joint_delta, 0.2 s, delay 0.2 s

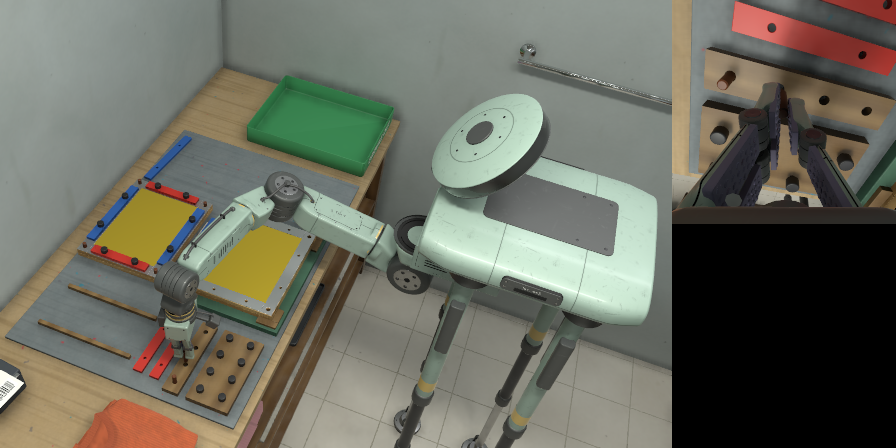R joints 2 106 -88 84 106 -94 68, 650 375 80, -1 0 -100, 26 -97 0, 6. Torso joints 572. Base. Camera 139 1130 1457, 18 -67 -72, -93 -35 10

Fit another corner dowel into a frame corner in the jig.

R638528571632542473514494 B500500500
